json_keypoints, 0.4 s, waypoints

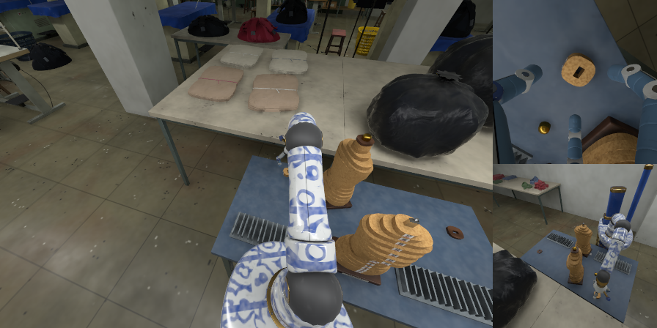R 626 -159 78, -2 2 -100, -2 -100 -2, 86, tips 0 -51 146, 44 25 147, -44 26 147. Base. Head -7 49. Camera 18 141 808, 66 -8 -75, -12 -99 0
{"arm": {"points": [628.5, -160.9, 197.5, 627.3, -106.3, 78.3, 624.7, -211.7, 76.7], "thumb": [0.0, -50.7, 146.3], "index": [44.1, 25.4, 146.6], "middle": [-43.8, 25.5, 146.6]}, "base": [0.0, 0.0, 0.000], "head": [-0.121, 0.849]}

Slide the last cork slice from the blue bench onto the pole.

{"arm": {"points": [627.0, -162.8, 136.5, 629.9, -110.2, 16.4, 625.8, -216.1, 16.7], "thumb": [0.0, -51.5, 146.3], "index": [44.5, 25.1, 146.6], "middle": [-43.8, 25.6, 146.6]}, "base": [0.1, 0.2, 0.000], "head": [-0.119, 0.850]}
